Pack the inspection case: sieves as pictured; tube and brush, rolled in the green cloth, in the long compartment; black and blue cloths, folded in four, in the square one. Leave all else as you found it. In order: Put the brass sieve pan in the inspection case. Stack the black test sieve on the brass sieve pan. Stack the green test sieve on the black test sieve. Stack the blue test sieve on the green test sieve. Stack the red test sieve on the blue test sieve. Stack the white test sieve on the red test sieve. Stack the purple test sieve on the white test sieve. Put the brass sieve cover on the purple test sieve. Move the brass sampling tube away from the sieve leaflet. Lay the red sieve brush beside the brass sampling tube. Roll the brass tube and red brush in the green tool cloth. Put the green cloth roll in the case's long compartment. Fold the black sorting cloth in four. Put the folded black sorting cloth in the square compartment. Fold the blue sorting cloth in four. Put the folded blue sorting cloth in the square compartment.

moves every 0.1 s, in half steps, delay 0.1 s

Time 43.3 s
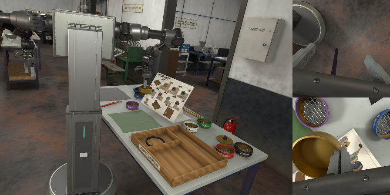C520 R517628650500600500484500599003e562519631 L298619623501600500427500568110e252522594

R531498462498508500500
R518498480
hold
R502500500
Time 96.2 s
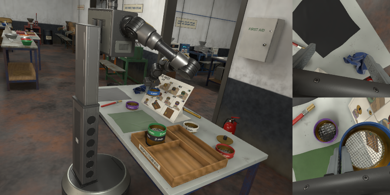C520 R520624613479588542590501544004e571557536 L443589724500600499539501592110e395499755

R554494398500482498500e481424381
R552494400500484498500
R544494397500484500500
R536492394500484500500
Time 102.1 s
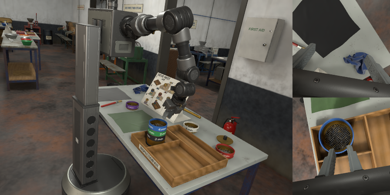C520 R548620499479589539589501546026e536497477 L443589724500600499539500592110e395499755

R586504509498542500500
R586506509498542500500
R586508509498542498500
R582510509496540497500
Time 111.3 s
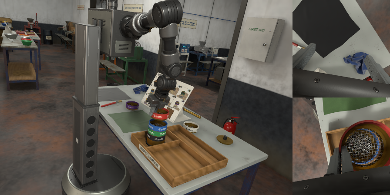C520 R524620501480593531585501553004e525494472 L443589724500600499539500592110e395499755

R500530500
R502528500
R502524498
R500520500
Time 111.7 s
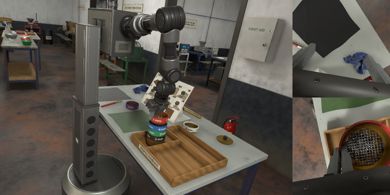C520 R524625501480593531585501553004e528498473 L443589724500600499539500592110e395499755

R498516500
R500512500
R500508500
hold
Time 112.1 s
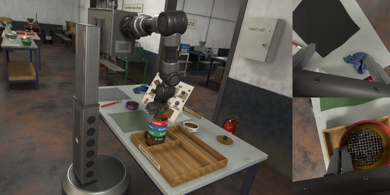C520 R524629500480593531585501553004e531501474 L443589724500600499539500592110e395499755

hold
hold
R500500500500500500522
hold
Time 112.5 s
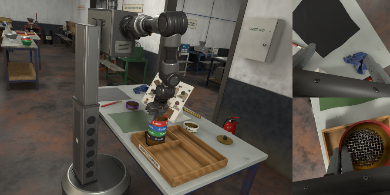C520 R524629501480593531585500553006e531501474 L443589724500600499539500592110e395499755

hold
hold
hold
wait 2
R500480498
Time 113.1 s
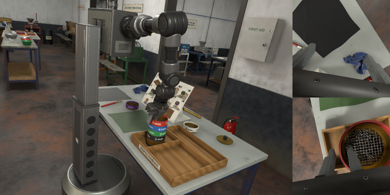C520 R524629501480593531585500553026e531501474 L443589724500600499539500592110e395499755

R504458497
R509434495
R516426500e456442494
R534436519500506502500e470458498
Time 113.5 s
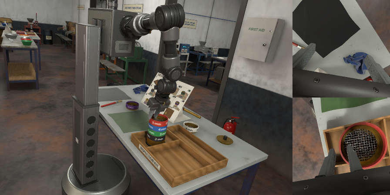C520 R526620500480593531585500553026e526495473 L443589724500600500539500592110e395499755

R553456541500512502500e490482501
R571480562500516500500
R581494571500518500500
R585504576500518500500
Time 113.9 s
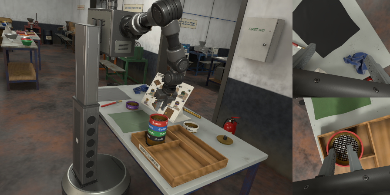C520 R538612510483593532590501544026e525491473 L442589724500600499539500592110e395499755

R583506577500518500500
R579510575498518498500
R577518575498518498500
R575528572500518500500
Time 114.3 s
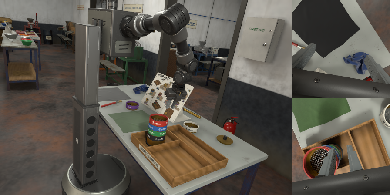C520 R552614523487593533594501535026e532497475 L443589724500600499539500592110e395499755

R570536568500518500500
R568544567498516500500
R564552565498516498500
R560562564498516498500
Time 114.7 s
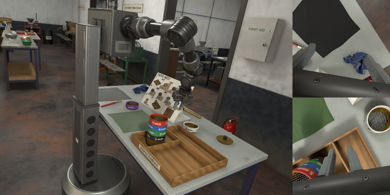C520 R568623538491594534598501522026e546511482 L443589724500600499539500592110e395499755

R558568562498516498500
R558572564498516500500
R557570560500516500500
R549564555500516500500
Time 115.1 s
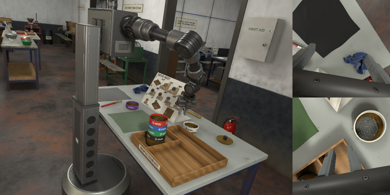C520 R578635549495594534599501513026e555521490 L442589724500600499539500592110e395499755

R542554546498514498503e536548551
R532542534498510498500
R525530525498506498500
R510516513
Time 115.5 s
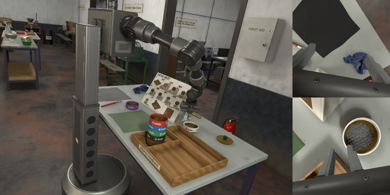C520 R586645557498594534600501504029e562531500 L443589724500600499539500592110e395499755

hold
hold
hold
hold
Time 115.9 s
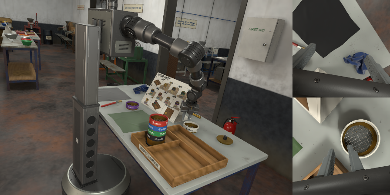C520 R586646558499594534600500504029e563533502 L443589724500600499539500592110e395499755

R500500500
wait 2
R499510504
R499524508
R498540514
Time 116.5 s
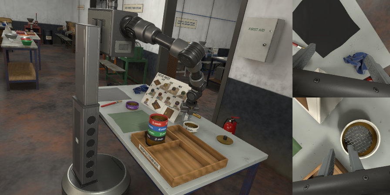C520 R586648559499594534600500504029e563535503 L442589724500600499539500592110e395499755

R498550516
R500554518
R498550514
R501538510
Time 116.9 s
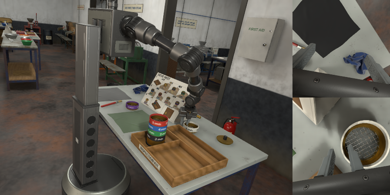C520 R586658562498594534600500504029e565542509 L443589724500600499539500592110e395499755

R499526504
R500514502
hold
hold
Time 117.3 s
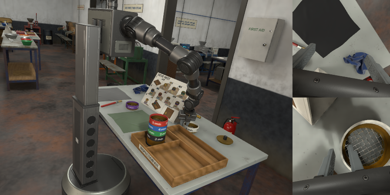C520 R586662563499594534600500504029e565545511 L443589724500600499539500592110e395499755

hold
R500500500500500500471
hold
hold
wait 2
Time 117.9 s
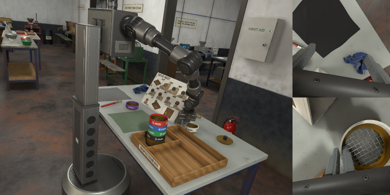C520 R586662563499594534600500504004e565545511 L443589724500600499539500592110e395499755

hold
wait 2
R501478496
R501456494
R505424491
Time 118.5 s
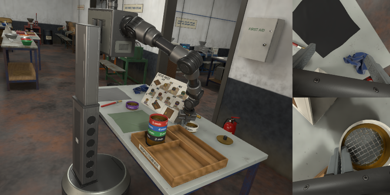C520 R586660562498594534600500504004e565544510 L443589724500600499539501592110e395499755

R502406488
R501396478
R494394469
R483404457502492500500
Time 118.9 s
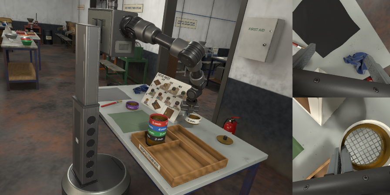C520 R586640558499594534600500504004e562530499 L443589724500600499539501592110e395499755

R471412444502484500500
R461422430500480500500
R454426421500478502500
R450430417500478502500
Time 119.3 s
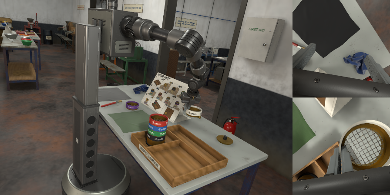C520 R579624546495594533599500515004e552517487 L443589724500600499539500592110e395499755

R449432415500478500500e432440447
R446436416500478500500e428444450
R444442420502478500500
R435450423500478500500
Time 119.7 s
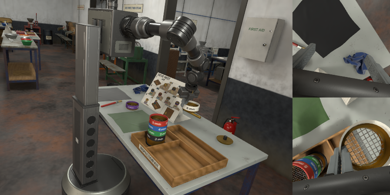C520 R569611529490594532595500530004e539505478 L443589724500600499539501592110e395499755

R429456426500476500500
R421464429500474500500
R414472432500472500500e434452479
R406480435500472500500
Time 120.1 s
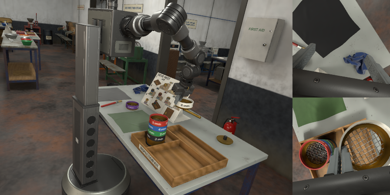C520 R556605517485594531590500544004e529497474 L443589724500600499539500592110e395499755

R399486436500472500500
R397490438500472502500
R401494443500474502500
R419508455500480500500e462482495
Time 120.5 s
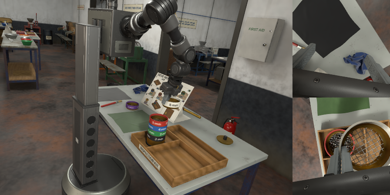C520 R537602505479594527580500560004e517488471 L442589724500600499539500592110e395499755

R440524466500486500500e477500493
R466534481
R483534488
R495524495
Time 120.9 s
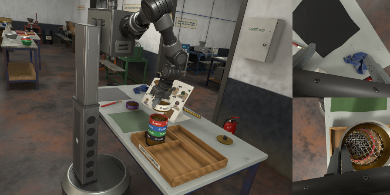C520 R526607499477594525574501567004e512486470 L442589724500600499539500592110e395499755

hold
hold
hold
hold
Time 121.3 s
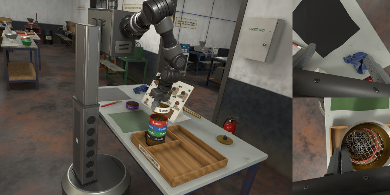C520 R525609499477594525575501567004e513488470 L443589724500600499539500592110e395499755

R500504500
R502512500
R500522500
R500526500
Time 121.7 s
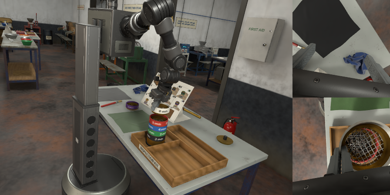C520 R525610499477594525575501567004e514489470 L443589724500600499539500592110e395499755

R500530500
R500530500
R500528500
R500522500
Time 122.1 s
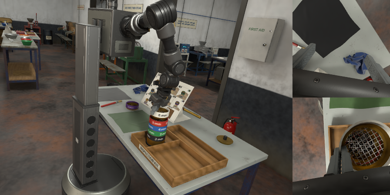C520 R525617498476594525575501567004e518494470 L443589724500600499539500592110e395499755

R500520500
R498516500
R500512500
R500508500
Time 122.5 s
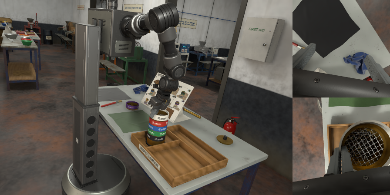C520 R525621498477594525575501567004e520496470 L443589724500600499539500592110e395499755

R500504500
hold
hold
R500500500500498500522
hold
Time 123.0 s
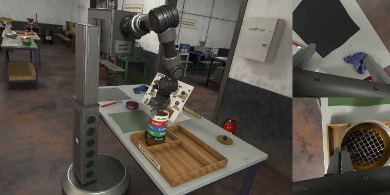C520 R525621498477594525575500567004e521497470 L442589724500600499539500592110e395499755

R498498500
hold
hold
R500500500
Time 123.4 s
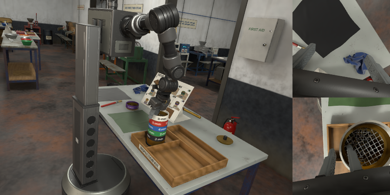C520 R525621498477594525574500567026e521497470 L443589724500600499539500592110e395499755

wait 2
R502480498
R504458497e472474496
R506434499e460458497
R511426506500502500500e464454501
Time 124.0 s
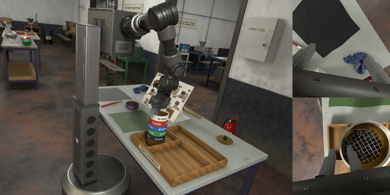C520 R526617498477594525574500567026e518494470 L443589724500600500539500592110e395499755

R525436525500504502500e483466504
R542458548500506502500
R557484574502508500500
R565500587502510500500
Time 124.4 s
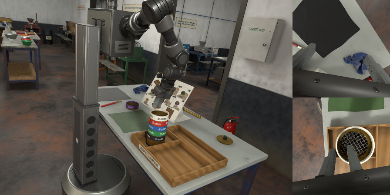C520 R531605504478594525576501565026e516489471 L442589724500600499539500592110e395499755

R568508594502512500500
R566508593500512500500
R558510594500512500500
R552512596500510500500
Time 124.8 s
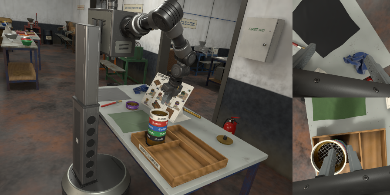C520 R543606519479594527580500560026e525494473 L443589724500600500539500592110e395499755

R540516594500510500500
R532520595500510500500
R517524597500510500500
R505526600500510498500
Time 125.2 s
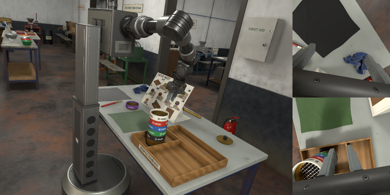C520 R551609538481594528584501554026e539504478 L443589724500600499539500592110e395499755

R489530599500510498500
R479534598500510500500
R471538599500510500500
R467540599500508500500
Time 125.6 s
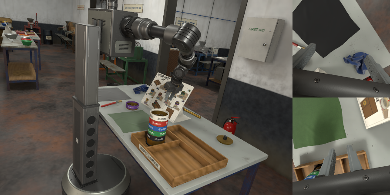C520 R551615557483594530588501548026e551515486 L443589724500600499539500592110e395499755

R465542600500508500500e563568575
R465540598500508500500
R461538598500510498500
R455540597500510500500
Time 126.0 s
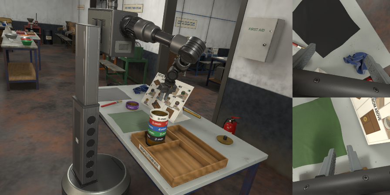C520 R544624579485594530591501542026e566533505 L443589724500600500539500592110e395499755

R451538594500508500500
R450538590
R444538587500502500500
R440538587e512570610
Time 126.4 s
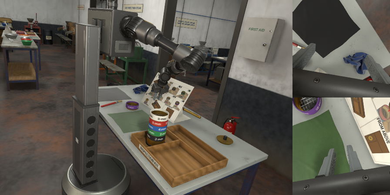C520 R534632597486594531593501538026e571548526 L443589724500600500539500592110e395499755

R436534584e505566614
R432534584e495564614
R431534582e485562611
R431534578e478558608
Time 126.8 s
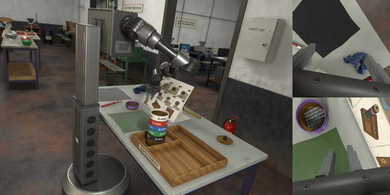C520 R521639614486594531593501538026e571561548 L443589724500600500539500592110e395499755

R438532571e473550597
R448526562502500498503e473540581
R460520547e476530561
R469514534500500500500e480522544
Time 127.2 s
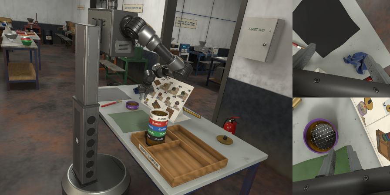C520 R511644626487594531593500538026e567568562 L443589724500600499539500592110e395499755

R485506518e489510523
R495502505e495504507
Re500502500
R500500500
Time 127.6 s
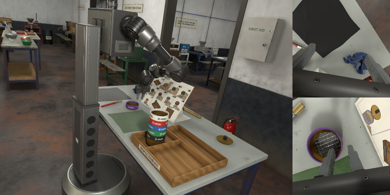C520 R507646631487594531593501538029e564571568 L442589724500600499539500592110e395499755

hold
hold
hold
R497510504
R497524508
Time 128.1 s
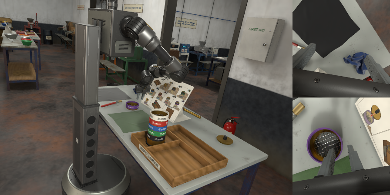C520 R507646631487594531593501538029e564571568 L443589724500600499539500592110e395499755

R494540513
R491550519
R492554517
R492550513
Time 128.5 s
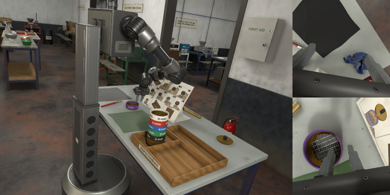C520 R506653634487594531593501538029e561575568 L443589724500600499539500592110e395499755

R497538508
R497526506e492508503
Re497502504
R500504500
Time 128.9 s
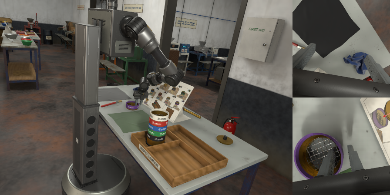C520 R505662636487594531593501538029e557578569 L443589724500600499539500592110e395499755

R500500500
hold
hold
R500500500500500500471
hold
